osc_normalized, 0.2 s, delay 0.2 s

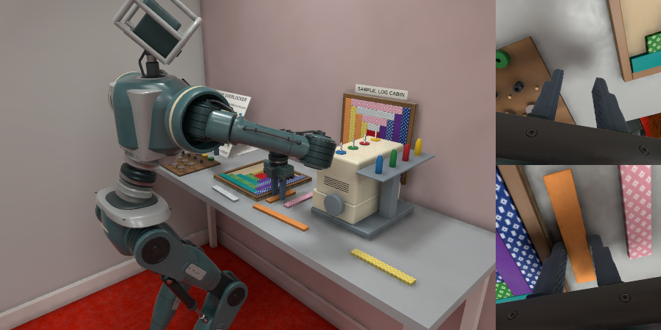R 369 -180 16, 0 -1 -100, -3 -100 1, 29. L 356 186 92, 0 0 -100, -54 -84 0, 34. Base. Camera -467 -1073 610, 57 73 -36, 78 -63 -3

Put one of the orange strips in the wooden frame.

[-0.001, 0.000, 0.021, 0.000, 0.000, 0.000, 1.00, 0.000, 0.000, 0.000, 0.000, 0.000, 0.000, 0.38, 0.000, 0.000, 0.000]
